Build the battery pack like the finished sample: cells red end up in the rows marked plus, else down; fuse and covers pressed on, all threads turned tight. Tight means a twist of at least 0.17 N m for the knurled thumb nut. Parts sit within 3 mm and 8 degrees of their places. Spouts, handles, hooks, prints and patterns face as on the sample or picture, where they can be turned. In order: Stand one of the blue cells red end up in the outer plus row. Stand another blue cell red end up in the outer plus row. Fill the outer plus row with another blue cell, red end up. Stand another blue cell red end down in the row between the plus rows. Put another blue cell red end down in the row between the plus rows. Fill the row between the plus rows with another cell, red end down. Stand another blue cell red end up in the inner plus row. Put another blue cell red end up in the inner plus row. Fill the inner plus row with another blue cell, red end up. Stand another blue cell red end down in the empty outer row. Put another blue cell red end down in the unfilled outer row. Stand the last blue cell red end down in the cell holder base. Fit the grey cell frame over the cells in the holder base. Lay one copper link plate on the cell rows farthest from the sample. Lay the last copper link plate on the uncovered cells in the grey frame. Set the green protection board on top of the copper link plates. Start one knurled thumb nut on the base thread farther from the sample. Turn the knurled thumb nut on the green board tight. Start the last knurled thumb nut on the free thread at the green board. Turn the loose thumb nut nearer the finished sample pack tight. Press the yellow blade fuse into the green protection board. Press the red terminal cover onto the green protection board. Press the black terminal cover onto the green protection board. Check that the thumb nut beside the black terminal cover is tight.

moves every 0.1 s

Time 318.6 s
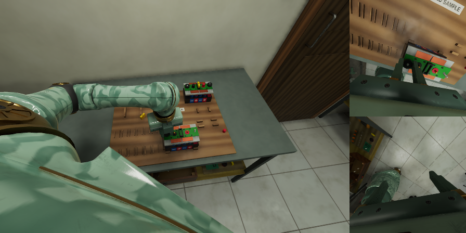C555 R632621233500600499584500446110e601594175 L493631317499600500599501515023e422581321 E532555

L500500500500557500500e500504496
L500500500500558500500
L500500500500559500500
L500500500500558500500e501505497
L500500500500558500500
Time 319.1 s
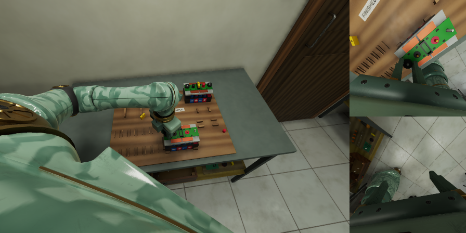C555 R632621233500600499584500446110e601594175 L493631317500600499560499420023e422583319 E532555

L500500500500558500500
L500500500500558500500e502504497
L500500500501559500500
L500500500501559500500e501505496
L500500500501558500500
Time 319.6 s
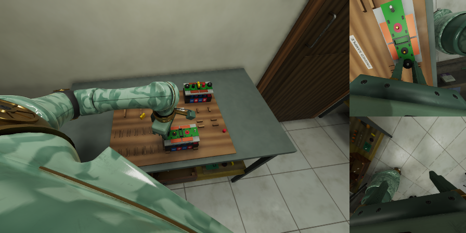C555 R632621233500600499584500446110e601594175 L493631317500600499466499406023e422585318 E532555

L500500500501558500500e501505496
L500500500501558500500
L500500500501558500500e501505495
L500500499501558500500
L500500499500558500500e501506495
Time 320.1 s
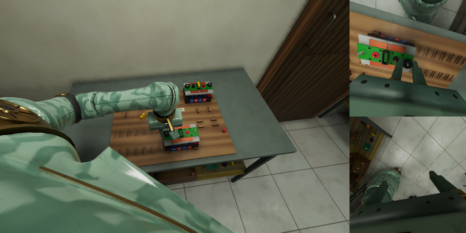C555 R632621233500600499584500446110e601594175 L493631317500600499400500497023e422587316 E532555

L500500499500558500500
L500500499500558500500
L500500500500558500500e501506495
L500500500500558500500
L500500500500558500500e501506494
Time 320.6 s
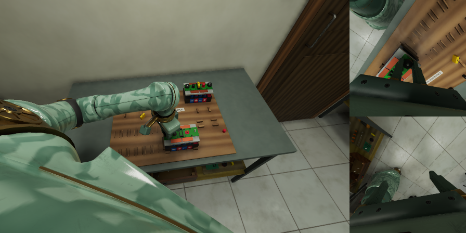C555 R632621233500600499584500446110e601594175 L493631317500600499442500582023e423590314 E532555

L500500500500558500500
L499500500500558500500e502507494
L499500500500558500500
L500500500500545500500
L500500500500522500500
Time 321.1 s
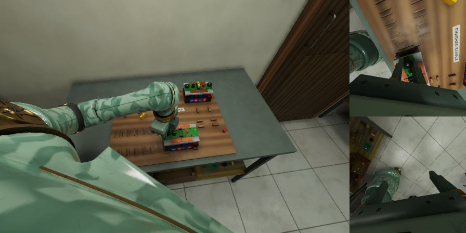C555 R632621233500600499584500446110e601594175 L493631317500600499548501588023e424593311 E532555

L500500500500506500510
L499500500500501500505
hold
hold
L500500499500487500500
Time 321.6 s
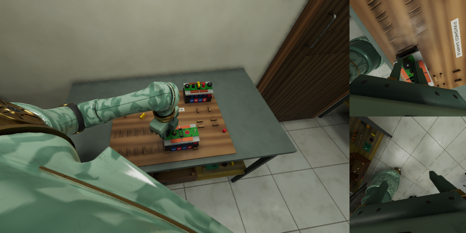C555 R632621233500600499584500446110e601594175 L493631317500600499553501585028e423593311 E532555

L500500499500465500500e500498501
L500499500500450500500
L500499500500445500500
L500499500500445500500e499495505
L500499500500445500500
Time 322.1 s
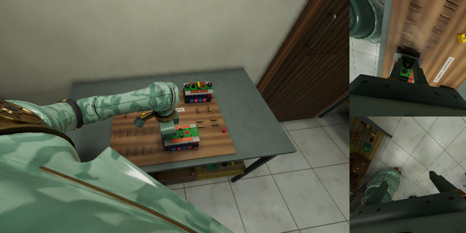C555 R632621233500600499584500446110e601594175 L493631317500600499471501596028e423591313 E532555

L500499500500445500500
L500499500500444500500e499496503
L500500499500445500500
L500500499500444500500
L500500500500444500500e499496504
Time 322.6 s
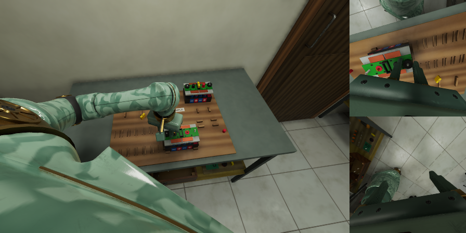C555 R632621233500600499584500446110e601594175 L493631317500600499403500523028e422588316 E532555

L500499500500444500500
L500499500500445500500
L500500500500445500500e499497502
L500500499500445500500
L500499499500445500500
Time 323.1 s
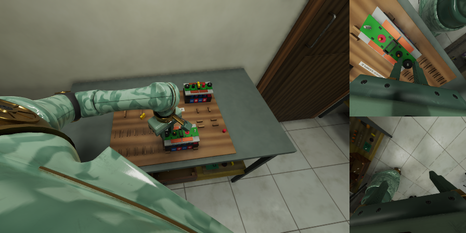C555 R632621233500600499584500446110e601594175 L493631317500600499424499435028e422586317 E532555

L500499500500445500500e499497503
L500500500500445499500
L499500500500444499500
L499499500500444500500e500497502
L500499500499457500500
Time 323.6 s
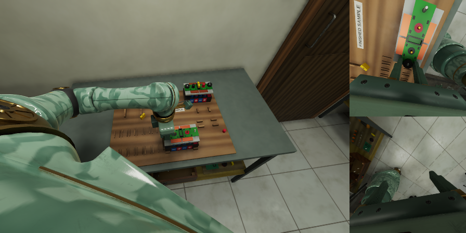C555 R632621233500600499584500446110e601594175 L493631317500600500527500404028e422584319 E532555

L501500500499479500500
L500500500
hold
hold
L500500499500501500472
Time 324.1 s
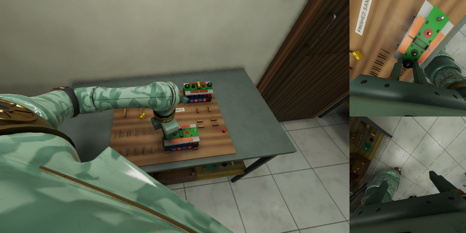C555 R632621233500600499584500446110e601594175 L493631317500600499545499411028e422583319 E532555

hold
hold
hold
L500500499500512500500
L500500499500534500500
L500500499500550500500e500504497
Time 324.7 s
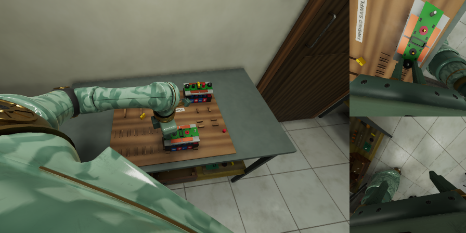C555 R632621233500600499584500446110e601594175 L493631317500600499522499403024e422584319 E532555

L500500500500555500500
L500500500501555500500
L500500500501556500500e500505496
L500500500500555500500
L500500500501555500500e500506495
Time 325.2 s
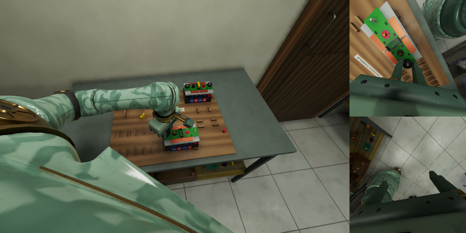C555 R632621233500600499584500446110e601594175 L493631317499600499435499424024e422586318 E532555

L500500500501556500500
L500500500500556500500
L500500500500555500500e500506495
L500500500500556500500
L500500500500556500500
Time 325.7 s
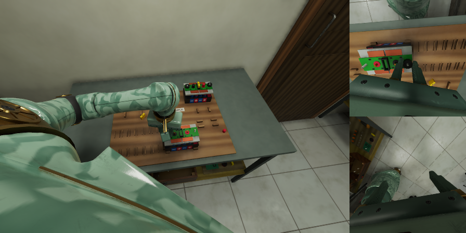C555 R632621233500600499584500446110e601594175 L493631317499600499404500528024e422588316 E532555

L500500500500556500500e501506495
L500500500500555500500
L500500500500555500500
L500500500500556500500e501506495
L500500500500556500500
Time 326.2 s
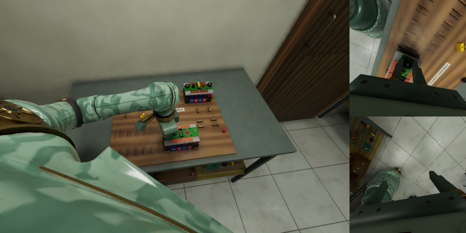C555 R632621233500600499584500446110e601594175 L493631317500600499476501597024e423591313 E532555

L500500500500555500500e502507494
L500500500500555500500
L500500500500543500500
L500500499500521500500
hold
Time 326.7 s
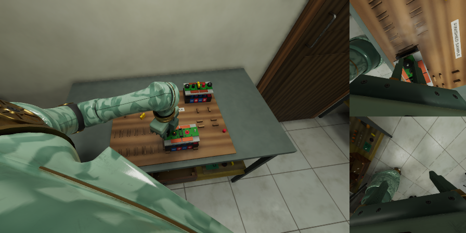C555 R632621233500600499584500446110e601594175 L493631317500600499553501585024e423593311 E532555

hold
L500500499500500500510
L500500499500500500505
hold
hold
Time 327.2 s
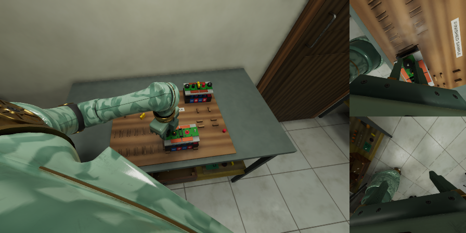C555 R632621233500600499584500446110e601594175 L493631316500600499553501585029e423593311 E532555

L500499501
L500493501500498500500
L499487503500494500500
L498487509500483500500
L498492517500471500508e498491508
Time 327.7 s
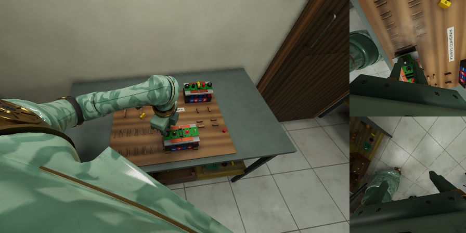C555 R632621233500600499584500446110e601594175 L493627320500600499537501593029e423589315 E532555

L497498524500463500500e498494504
L496502527500460500500e497495503
L496504528500459500500e498496503
L496505529500459500500
L496506529500459500500
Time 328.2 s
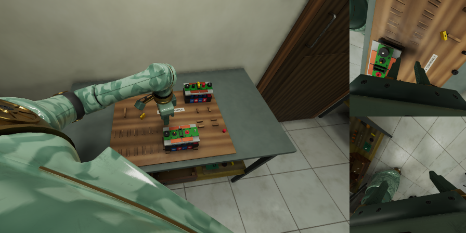C555 R632621233500600499584500446110e601594175 L491628335499600499463501593037e423586317 E532555

L495506529501459500500
L495506529501459500500e502499502
L496505529501459500500e505500502
L496505529500459500500e506500503
L496505529500460500500
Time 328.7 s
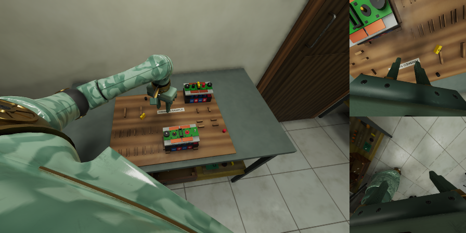C555 R632621233500600499584500446110e601594175 L489632351500600498408500540037e425585319 E532555

L496506529501459500500
L496506529501459500500
L496506529501459500500
L496505529501459500500
L496505528501460500500
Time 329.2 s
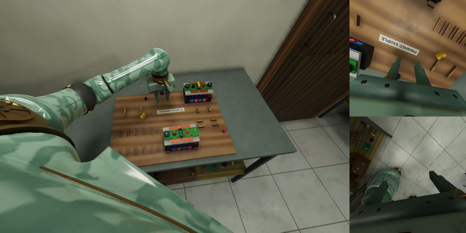C555 R632621233500600499584500446110e601594175 L487635367500600499407500464037e430584322 E532555

L496506528500460500500e515501504
L496506529500459500500
L496506529501459500500
L496506528501459500500
L496508527501460500500
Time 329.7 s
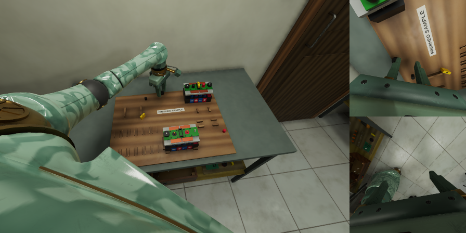C555 R632621233500600499584500446110e601594175 L485639382500600499459499409037e439583326 E532555

L497511526501459500500
L498514523501462500500
L498514516501471500500
L499512508501480500500
L499507503500490500500
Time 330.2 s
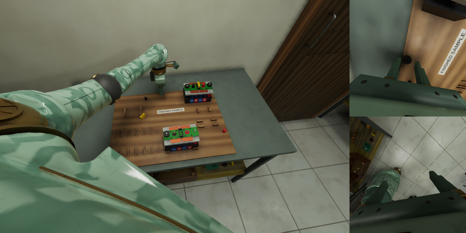C555 R632621233500600499584500446110e601594175 L484646391501600500513500401037e450580328 E532555

hold
hold
hold
hold
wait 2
L500501500
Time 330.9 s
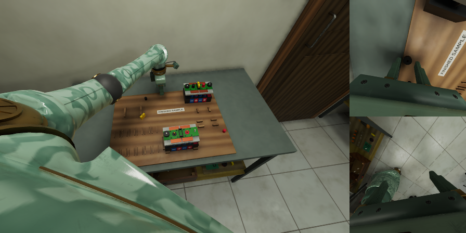C555 R632621233500600499584500446110e601594175 L484646392501600500513500401037e450580328 E532555

L500503500
L500506500501500501500
L500508500
L500507500
L501504500
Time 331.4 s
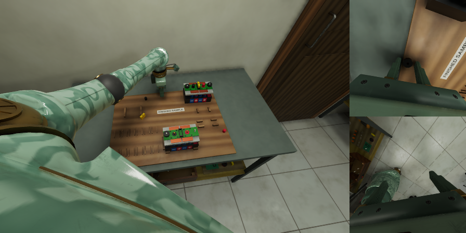C555 R632621233500600499584500446110e601594175 L484649392500600500513500401037e452580328 E532555

L500502500
L500501500500500500463
hold
hold
hold
L499498499
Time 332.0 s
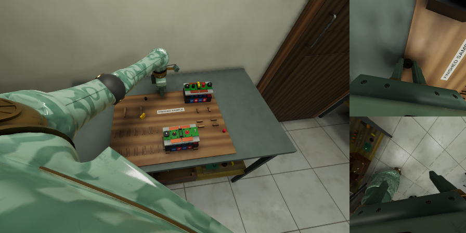C555 R632621233500600499584500446110e601594175 L484650392500600500513500401023e453580328 E532555

L500493498
L503487494500498500500
L511484480500493500500
L518484464500489500500
L523483455500486500500
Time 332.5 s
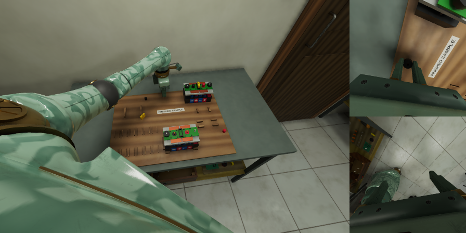C555 R632621233500600499584500446110e601594175 L488645386500600501520501402023e445584325 E532555

L525482452499485499500
L526482451498485499500
L526482450498485500500
L527482450499484500500
L527482451499484500500
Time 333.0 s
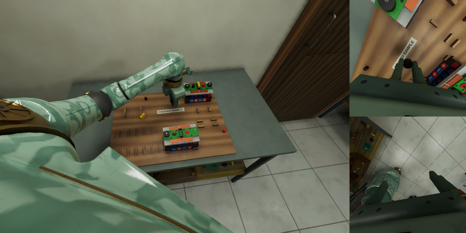C555 R632621233500600499584500446110e601594175 L501635360500600501546501411023e441590320 E532555

L527482450499485500500
L526482451499485500500
L526483451499485500500
L526484453499485500500
L524488457499486499500e519495505
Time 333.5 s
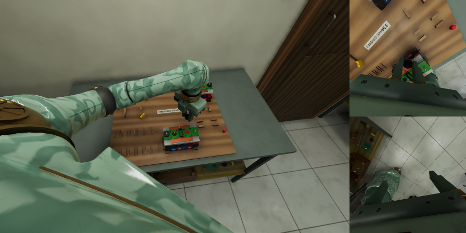C555 R632621233500600499584500446110e601594175 L516625331499600501571501429023e447587323 E532555

L520494463499488499500e518498502
L512502477499492500500e512502498
L505508491
L501506498
hold
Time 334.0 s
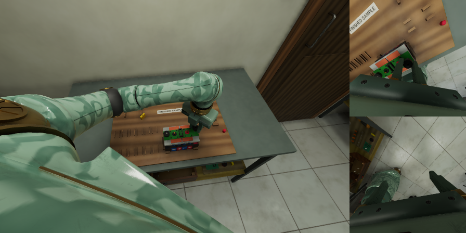C555 R632621233500600499584500446110e601594175 L522626320499600500579501439023e452588322 E532555

hold
L500500500
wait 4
L499500500
L499502500500499500500
L499504499
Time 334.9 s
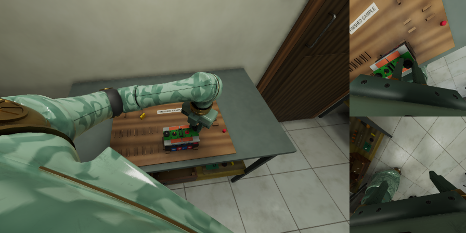C555 R632621233500600499584500446110e601594175 L521627321499600500579501439023e452588322 E532555

L500505499
L500505499
L500505500
L500505500
L500505500
